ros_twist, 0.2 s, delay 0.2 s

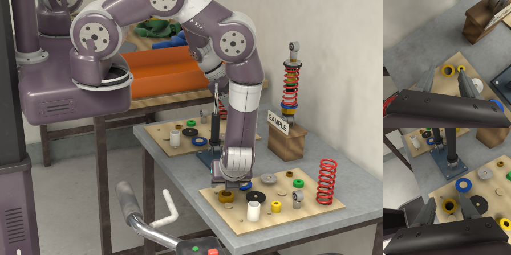R 375 -180 55, 24 67 -70, 94 -34 0, 56. L 600 185 77, 46 -30 -84, -71 -69 -14, 56. Base. Camera -260 -1369 840, 37 82 -43, 91 -40 1

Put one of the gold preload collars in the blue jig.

right_twist: {linear: {x: 0.000, y: 0.000, z: 0.000}, angular: {x: 0.00, y: 0.00, z: 0.00}}
right_gripper: {position: 0.056}
left_twist: {linear: {x: 0.002, y: -0.014, z: -0.039}, angular: {x: 0.33, y: 0.37, z: -1.01}}
left_gripper: {position: 0.056}
cmd_vel: {linear: {x: 0.000, y: 0.000}, angular: {z: 0.00}}
